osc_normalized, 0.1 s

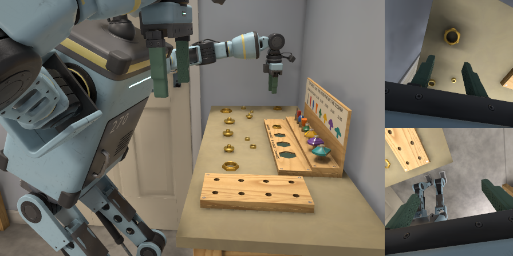R 349 -275 301, 1 -1 -100, 0 -100 1, 110. L 514 627 95, -1 -1 -100, 25 -97 0, 49. Base. Camera 509 -751 396, -25 91 -33, 97 25 -4

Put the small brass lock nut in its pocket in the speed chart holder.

[0.000, 0.000, 0.000, 0.000, 0.000, 0.000, -1.00, 0.039, 0.004, -0.062, 0.000, 0.000, 0.000, 0.11, 0.000, 0.000, 0.000]
